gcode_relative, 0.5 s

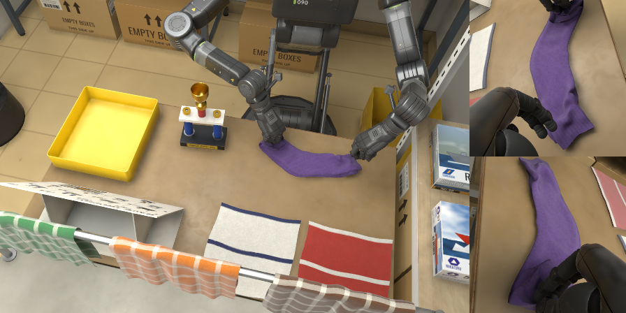R 472 -91 27, -6 -7 -100, 62 78 -9, 0, tips 14 42 125, 23 50 125, 7 51 126, -10 43 56, -22 42 51. L 527 210 87, -7 20 -98, -32 92 21, 32, tips 15 -23 124, 23 -70 126, 6 -70 125, -10 -41 66, -21 -39 60. Base. Camera 1293 -112 1173, -53 -7 -84, -14 99 1

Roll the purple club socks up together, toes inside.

T1 G91 G1 X-2.9 Y-2.9 Z0.0 A-0.2 B0.2 C-0.3 S0.0
T2 G91 G1 X0.0 Y-0.3 Z0.1 A0.0 B0.0 C0.0 S31.6
